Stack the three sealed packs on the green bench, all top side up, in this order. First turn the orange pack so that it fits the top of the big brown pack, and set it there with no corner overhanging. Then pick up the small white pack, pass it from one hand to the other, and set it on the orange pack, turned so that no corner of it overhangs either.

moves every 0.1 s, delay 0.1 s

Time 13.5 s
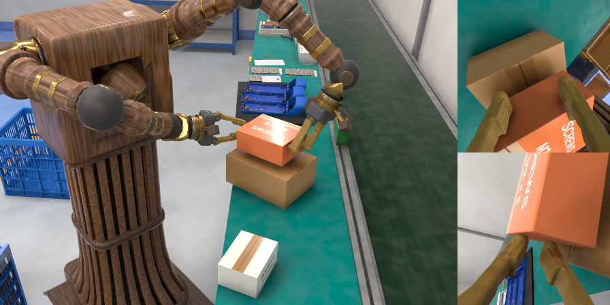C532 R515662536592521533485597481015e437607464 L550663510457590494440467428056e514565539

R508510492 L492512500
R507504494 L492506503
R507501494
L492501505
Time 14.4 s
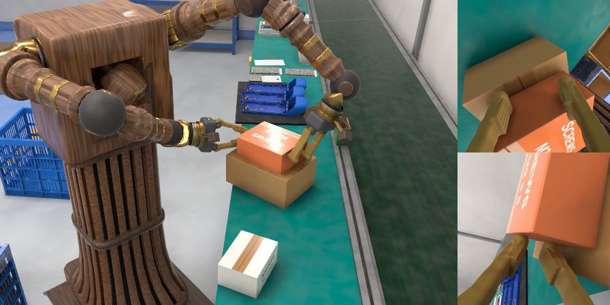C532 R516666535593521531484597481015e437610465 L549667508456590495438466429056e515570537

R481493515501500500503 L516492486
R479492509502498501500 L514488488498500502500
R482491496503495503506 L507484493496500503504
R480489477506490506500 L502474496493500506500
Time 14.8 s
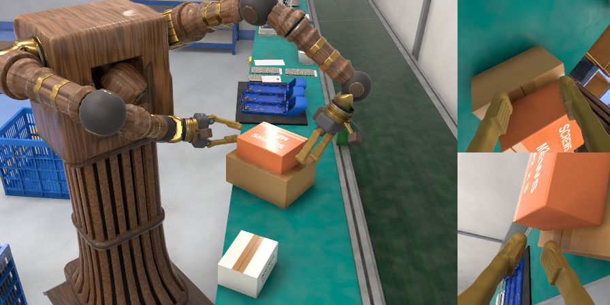C532 R510664537592522532483597482025e437609464 L554664503454589494439464429058e518575537

R475486463509486509509e451484444 L500464496490500508505e515515509
R473485451511485511500e436489436 L499460494488500510500
R473485444512486514510e425498437 L496461493487500511500
R477488439512489517500e423508445 L493467493486500512500
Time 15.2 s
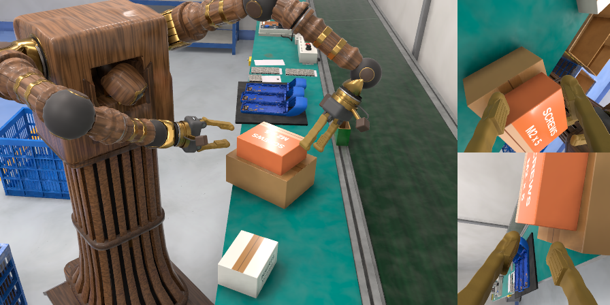C532 R503660525585526546476597489037e426604451 L555654501446583485443452434063e520573541

R481492436511493519509e425518456 L490474493486500512505
R487497434509497521500 L487480493486500512500
R493500435508501522509 L485485492486500512503
R499503438506504522500 L483489492486500512500
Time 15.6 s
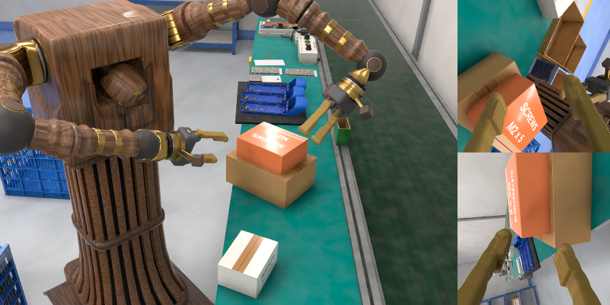C532 R498658503574537556456590499055e402603436 L552645498435572473451434443071e523572546

R503505443505507522507 L482493492486500512503
R507506447503510522500 L480495491486500512500
R509508450502512521507 L480496491486500512503
R512509453501513521500 L480496491486500512500
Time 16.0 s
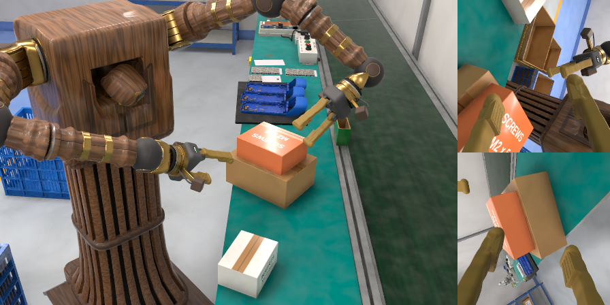C532 R499660483567552553435575509071e395600433 L547643495426557463461420455077e526573550

R514511455500513520506 L480497492486500511503
R515512457499514520500 L480497492486499511500
R515513459498515520506 L480496492486500511503
R516513461497515519500 L481496492487500512500
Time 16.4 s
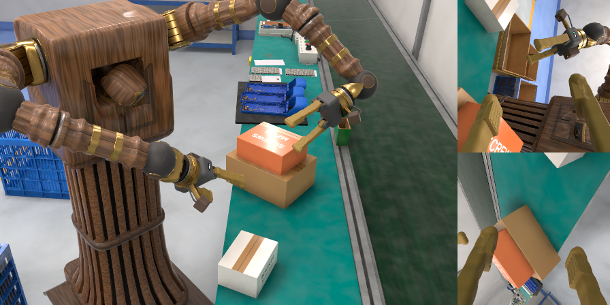C532 R504665467560567544421558521084e400593436 L540642491420540455473409469083e529576552

R517513462496515519505 L481496492487500512507
R516513463496515519500 L481496492487500512500
R516512464496515519508 L481496492486500512500
R515512465496515518500 L481496492486500511500
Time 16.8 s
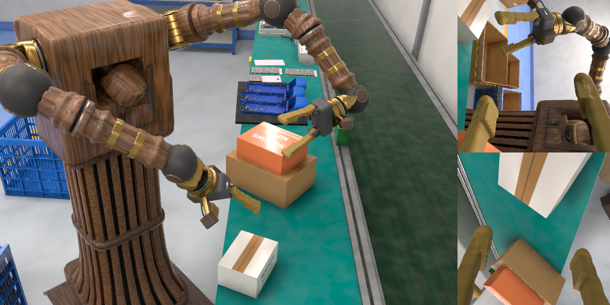C532 R510670452548582531414537535100e415588445 L534641488415518450487402485090e532581554

R514512467496515518500 L482497493487500511500
R511510473496512515500 L485497495490500509500e502529488
R507506482497509511500 L489498497493500507500
R502503491 L492498499
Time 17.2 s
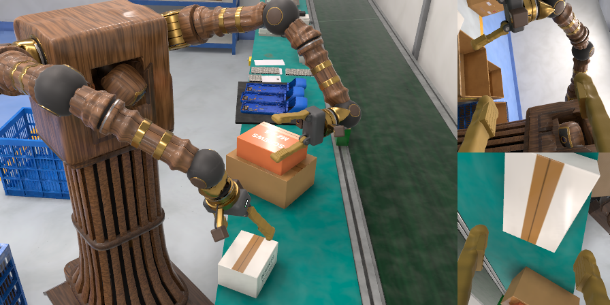C532 R515674442537590523414523546100e424592451 L530640485414503449498400497090e533585554

R498501497499503502500 L495498500
R497500501 L497498501499500500500
hold
R497499503499500500500
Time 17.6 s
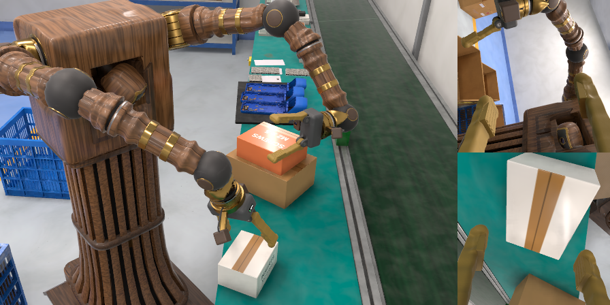C532 R516675440535591521415521549100e427594454 L528640485414500449500400500090e533587553

hold
hold
R497502502
R498507502
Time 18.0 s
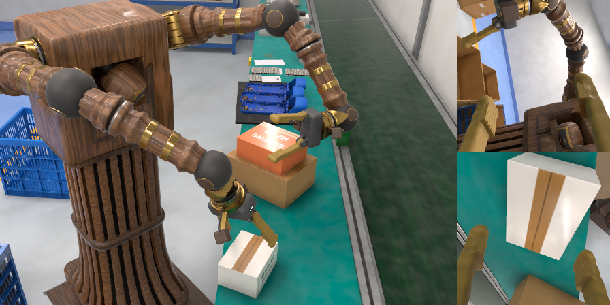C532 R516675440534592521415521549100e427594454 L528640485414500449500400500090e533587553

R498514502
R499519503
R498521503
R498520504
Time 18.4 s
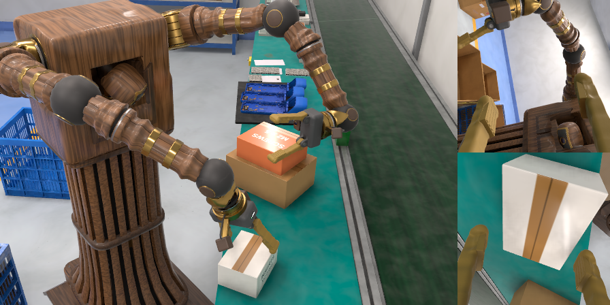C532 R517680440534592521415521549100e429598455 L528640485414500449500400500090e533587553

R497515504
R496511505
R495505504
hold
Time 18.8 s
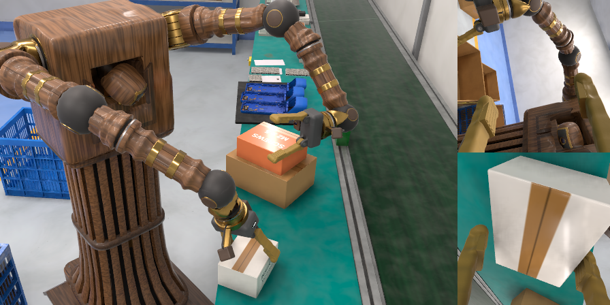C532 R517686440534592521415521549100e430604456 L528640485414500449500400500090e533587553

hold
R495498504500500500460
R495498504500500500460
R495498504500500500460
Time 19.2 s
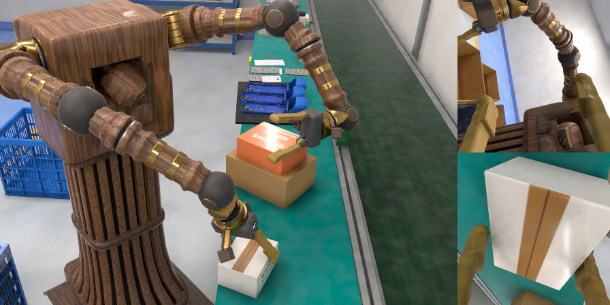C532 R517686440534592521415521549094e431605456 L528640485414500449500400500090e533587553

R494498504499500500490
R494497504499500500490
R494492504499500500490
R495484504
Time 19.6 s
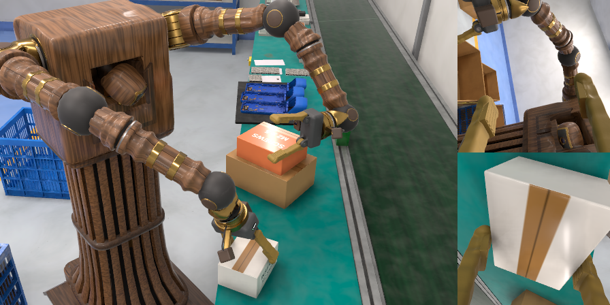C532 R517686440534592521415520549092e430604456 L528640485414500449500400500090e533587553

R496471503
R496463502
R495463502
R495470503
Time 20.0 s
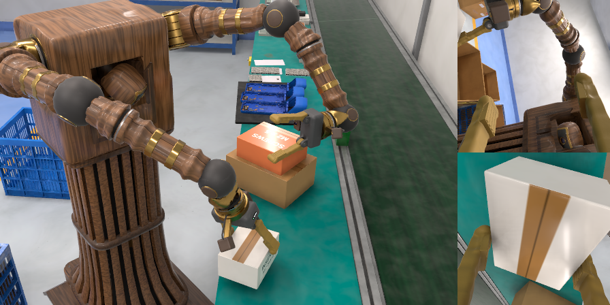C532 R517678440534592520415521549092e430599455 L528640485414500449500400500090e533587553

R495481504
hold
R496495503
hold
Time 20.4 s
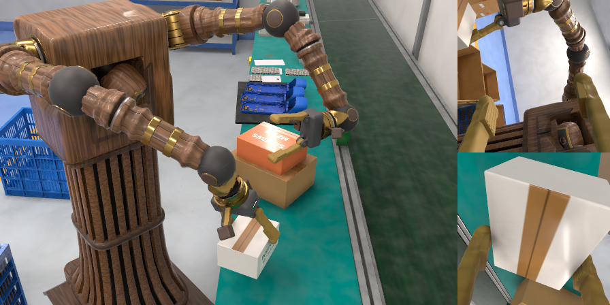C532 R517672440534592520415521549092e429594455 L528640485414500449500400500090e533587553

hold
hold
R496494505500498500500
R495488508500497500500
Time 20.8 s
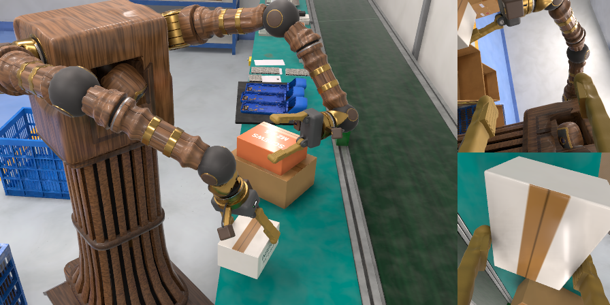C532 R517672440534592521415521549092e429594455 L528640485414500449500400500090e533587553

R495478514499494500500
R495468519499491500500
R495459525499487500500
R495454530500484500500
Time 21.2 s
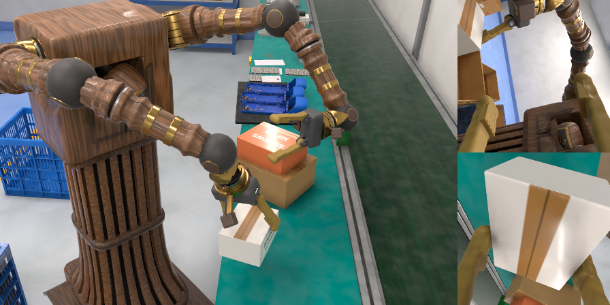C532 R517664445532592523411521540092e428588456 L528640485414500449500400500090e533587553

R495452535500482500500
R495453537500482500500
R495455540500481500500
R494459541500481501500
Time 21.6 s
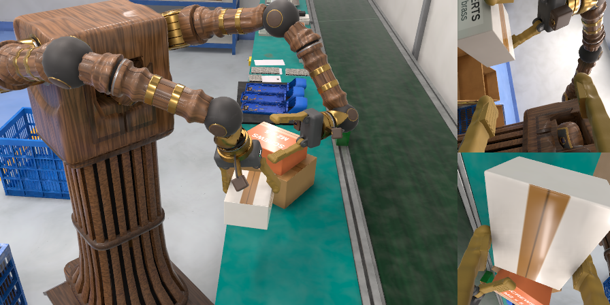C532 R517650455527592529405521524092e427581458 L528640485414500449500400500090e533587553

R494465540500482501500
R494472537500485501500
R495481529500489500500
R496487521500492500500
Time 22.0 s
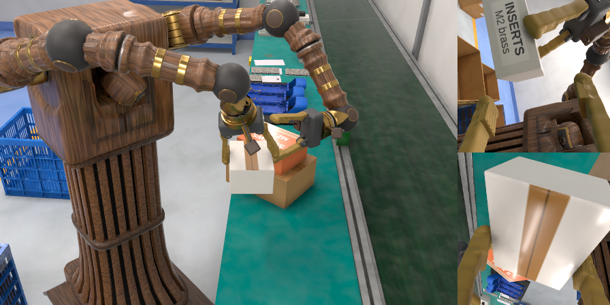C532 R516639467520592534402520504092e428575463 L528640485414500449500400500090e533587553

hold
R497496506
hold
hold
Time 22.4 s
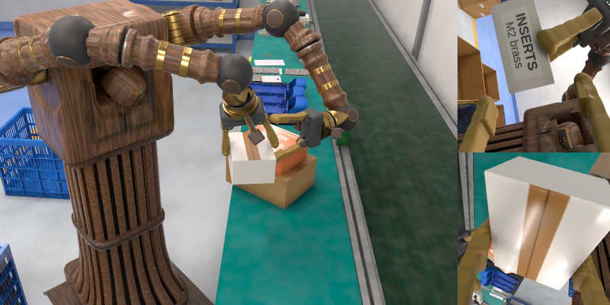C532 R516637471518592535402520499092e429573465 L528640485414500449500400500090e533587553

hold
L494499499
L490499496
L481499491
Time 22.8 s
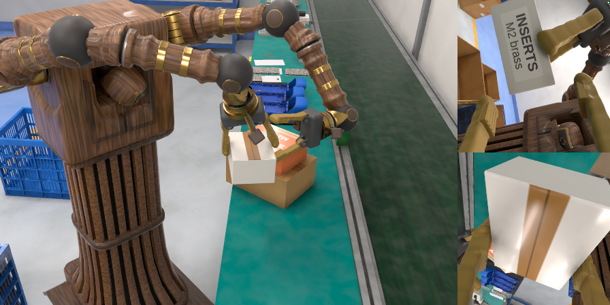C532 R516637471518592535402520499092e429573465 L528640484414500449500400500090e533587553

L475499488500499501500
L470499485
L469500485499500501490
L474500487499500500500
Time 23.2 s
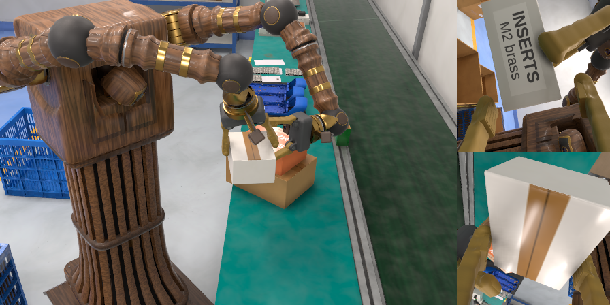C532 R516637471518592535402520499092e429573465 L520640480414499449501400500090e532585551

L481500491
L489499496
hold
hold
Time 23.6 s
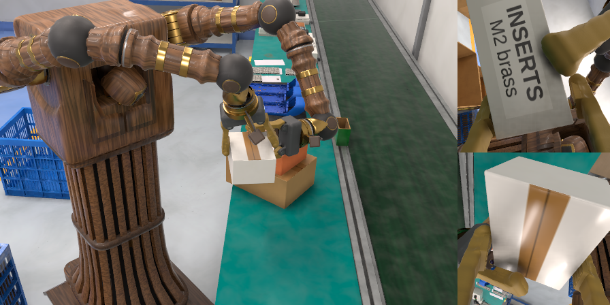C532 R516637471518592535402520499092e429573465 L514641476414498449501400501080e530584549

L498499501500500500460
L499499501500500500460
L499499502500500500460
L499499502500500500460
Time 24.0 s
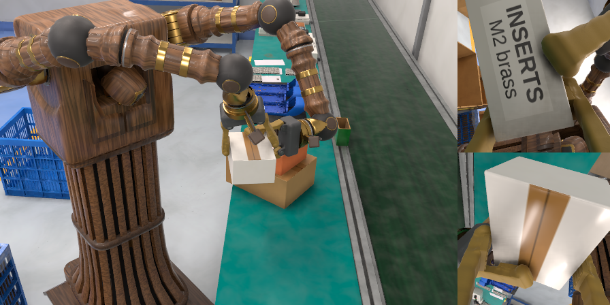C532 R516637471518592535402520499092e429573465 L514641476414498449501400501060e530584549

L499499502500500500490
L499499502500500500490
L498499502500500500490
hold
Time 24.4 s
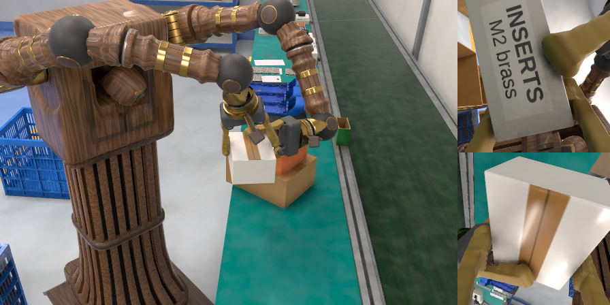C532 R516637471518592535402520499092e429573465 L514641476414498449501400501060e530584549

hold
hold
hold
hold
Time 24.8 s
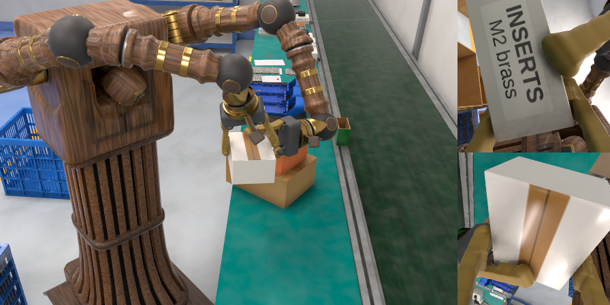C532 R516637471518592535402520499092e429573465 L514641476414498449502400501060e530584549

R497499501499500499510
hold
hold
hold
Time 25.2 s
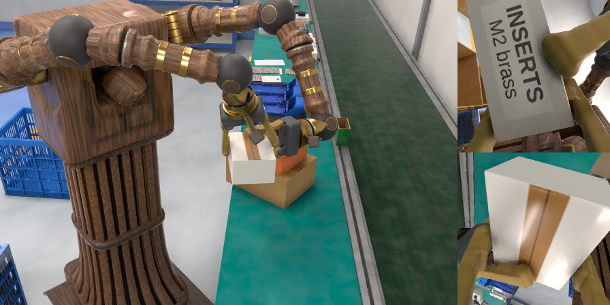C532 R516637471518592535402520499092e429573465 L514641476414498449501400501060e530584549

L499498502
Le498514490
hold
R496500503500500500500
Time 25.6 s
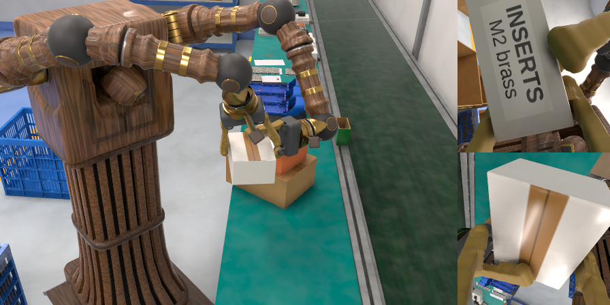C532 R516637471519592535402520499100e429573465 L514641476414499449501400500060e530584548

R496496501
R497489499
R496479495 L498498505500498500500
R493469491 L499498510500496500500
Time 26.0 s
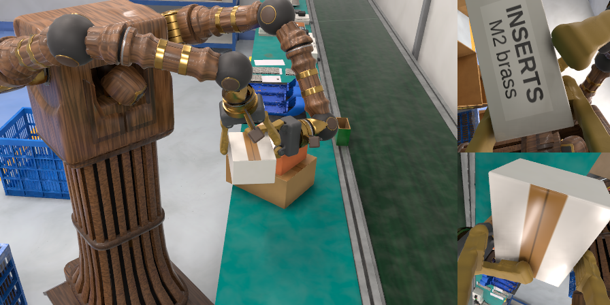C532 R516635470519592535402520499100e429573465 L514641476414499449501400500060e530583548

R484469485 L501498522500492500500
R470478480 L502499536499487499500
R458490476 L503499548499483499500e511487537
R451497474 L502499555500480500500e511486544
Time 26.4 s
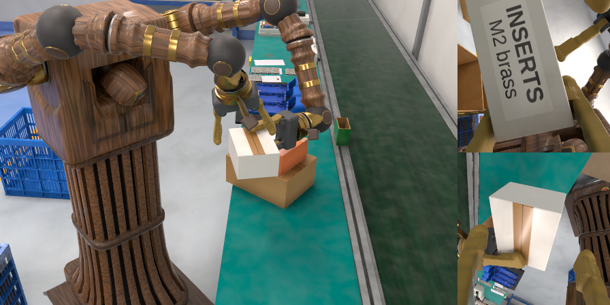C532 R511626465519592535402520499100e425568463 L515641484420499440501400500060e531579554

R450499473 L501499559500480500500e509487547
R449499473 L500500560500479500500e508491550
R454499477 L499500560500480499500e505494551
R462499481 L498500560500480500500e502496550
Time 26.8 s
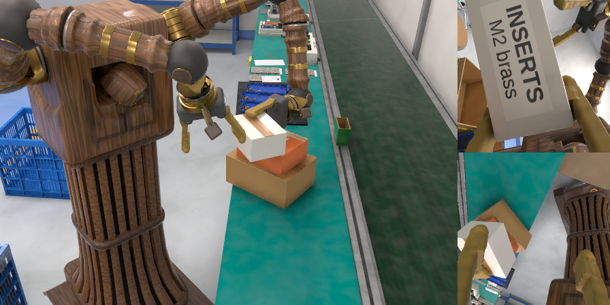C532 R495626455519592535402521499100e410562454 L516641503438499422501400500060e534572573

R473499488 L496500560499480500500e500498547
L495501560499481500500
L494502558500481499500
L493504557500482499500
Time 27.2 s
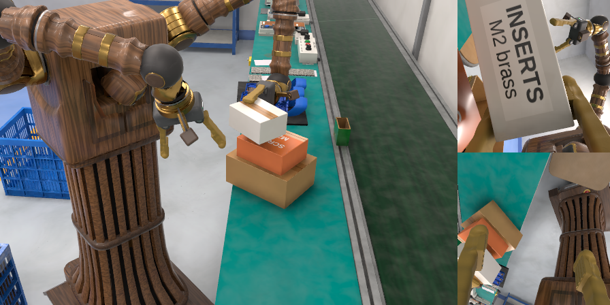C532 R486626451519592535402520499100e400560450 L515642522458499409501400500060e534569593

L494510548500485499500
L496519532499490500500
L499524516e512530508
L501523506
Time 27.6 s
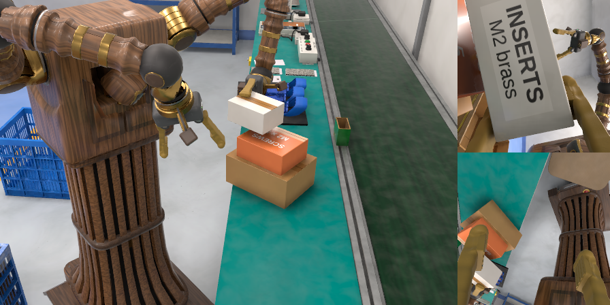C532 R486626451519592535402520499100e400560450 L514647537475499403501400501060e534573606

L502517502
L500510501
L500506501
hold
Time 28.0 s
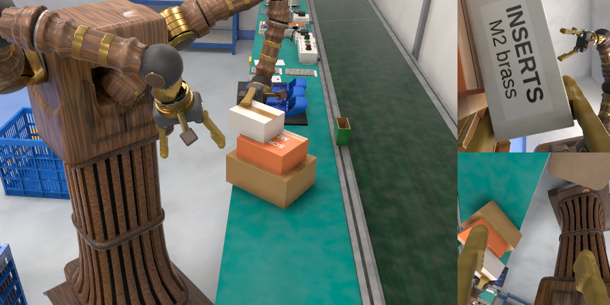C532 R486626451519592535402520499100e400560450 L515652537475499403501400500060e535578607

R498500501
hold
hold
hold
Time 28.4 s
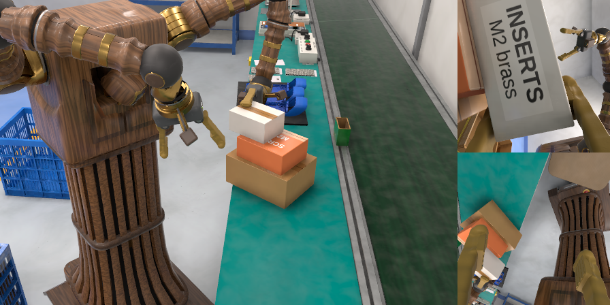C532 R486626451519592535402520499100e400560450 L515652537475499403500400501060e535579607

hold
hold
hold
R499500500 L499499502501500501520
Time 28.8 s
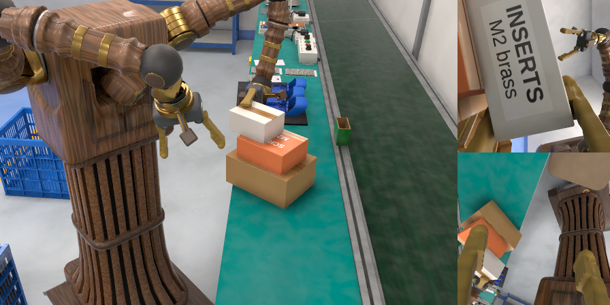C532 R486626451519592535402520499100e400560450 L515652537475499403500400501060e535579607

hold
hold
R498499502 L498499501500500500500
L494499504
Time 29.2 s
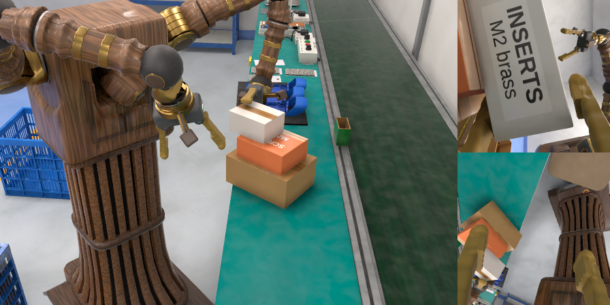C532 R486626450519592535402520499100e400560450 L515652537475500403501400500080e535578607

L486498510
L479497516500501500500
L475496518
L479497516
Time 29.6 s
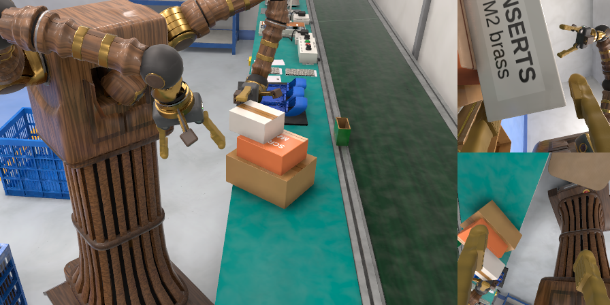C532 R486626451519592535402520499100e400560450 L511652539475500403501400500080e535578607

L486498510
hold
hold
hold
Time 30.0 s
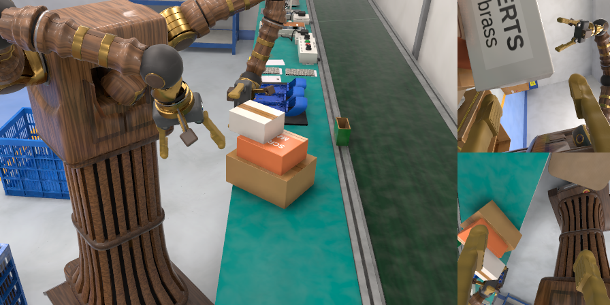C532 R486626451519592535402520499100e400560450 L507651542475500403501400500080e535578608

L499500502500500500460
L499500502500500500460
L499500502500500499460
L499499502500501499460
L499499502500501500477
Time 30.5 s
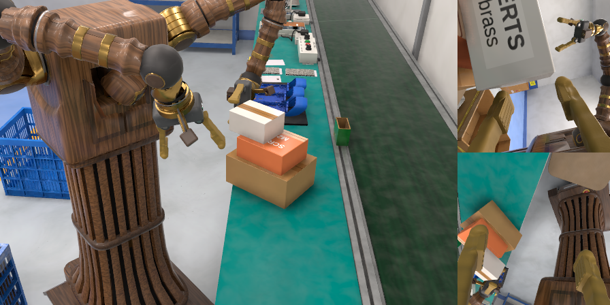C532 R486626451519592535402520499100e400560450 L507651542475500403500400500041e535578608

hold
L500500501500500500500
L502500498
L506500495
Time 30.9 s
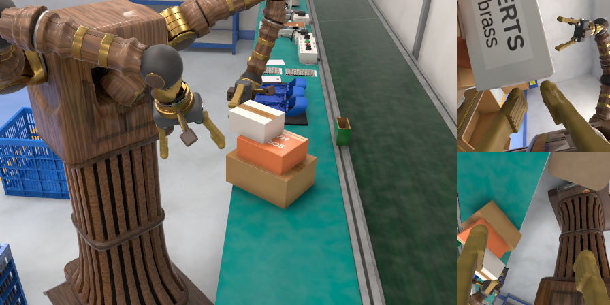C532 R486626451519592535402520499100e400560450 L507651542474500403500400500018e535578608

L511499491
L515499489
L517499487e503501491
L517499486
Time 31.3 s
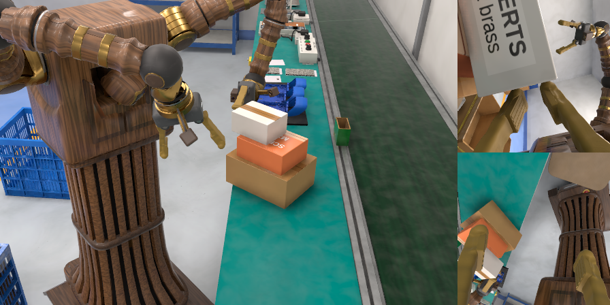C532 R486626451519592535402520499100e400560450 L510651539474500403500400500018e535578608

L517499486
L516499488
L513499491
L506499497500500500503
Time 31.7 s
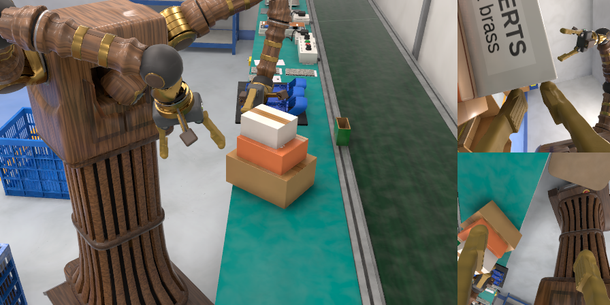C532 R486626451519592535402520499100e400560450 L517651534474500403500400500018e535578606

L499498504
L491496516500500500517
L486492529
L485487539500500500533
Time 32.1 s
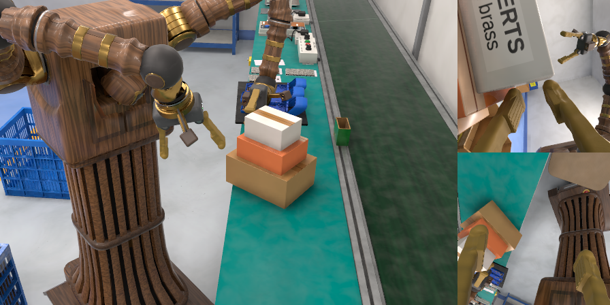C532 R486626451519592535402520499100e400560450 L517651534474500403500400500031e535577606

L488482544
L492480545500500500540e492480493
L494479544500500500526e492481492
L496481539499501500523e494485493
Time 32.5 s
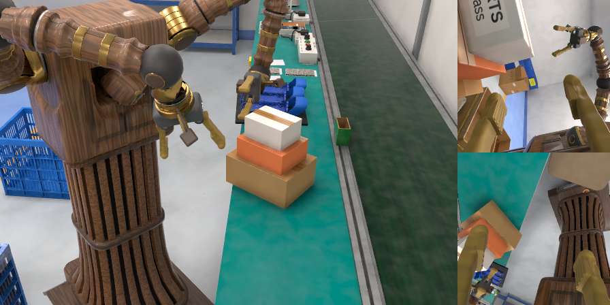C532 R486626451519592535402520499100e400560450 L513645549475500403500400499086e531569606

L496485531499501500500
L497490522
hold
hold
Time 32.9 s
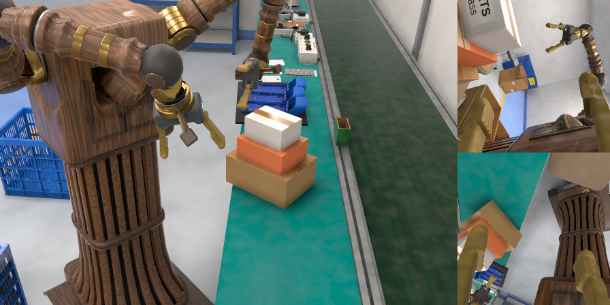C532 R486626451519592535402520499100e400560450 L513640559475500403500400500100e530566605

hold
hold
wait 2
L499501502
hold
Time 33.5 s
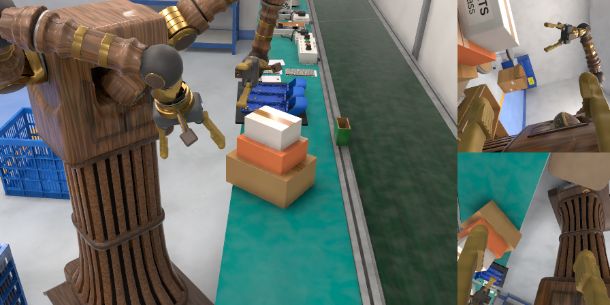C532 R486626451519592535402520499100e400560450 L513640559474500403500400500100e530566606

hold
hold
hold
hold
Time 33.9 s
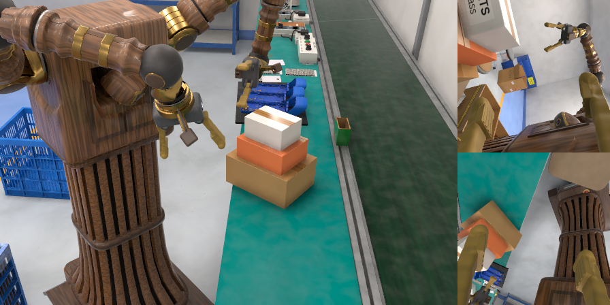C532 R486626451519592535402520499100e400560450 L513640560474500403500400500100e530566606

hold
hold
hold
hold
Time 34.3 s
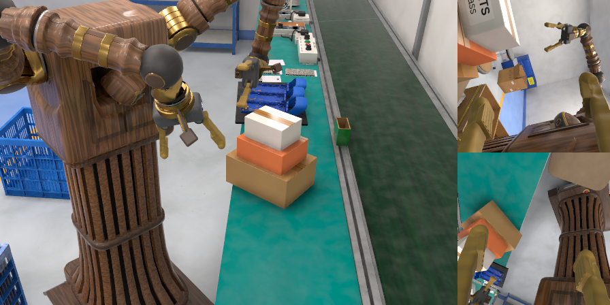C532 R486626451519592535402520499100e400560450 L513640560474500403500400500100e530566606

hold
